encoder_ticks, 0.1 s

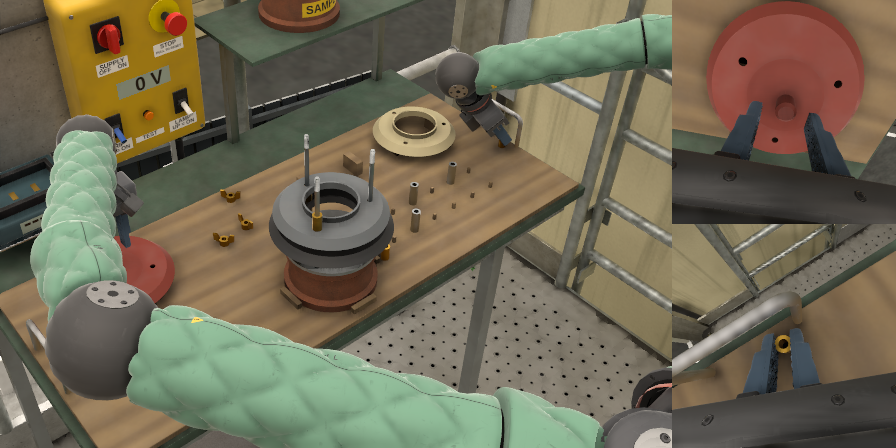R joints 97 46 -113 89 -102 104 152, 822 -437 39, -21 -55 -81, -94 34 1, 14. L joints 104 41 -116 72 105 -77 26, 956 392 102, 0 0 -100, 0 100 0, 44. Torso joints 519. Base. Camera -57 746 1043, 58 -48 -66, -63 -78 1
3153,2570,764,3058,891,3233,3773,14,3231,2519,728,2862,3245,1168,2348,44,519,0,0,2048

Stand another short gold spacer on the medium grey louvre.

3161,2564,771,3061,896,3243,3772,0,3231,2519,728,2862,3245,1168,2348,44,519,0,0,2048
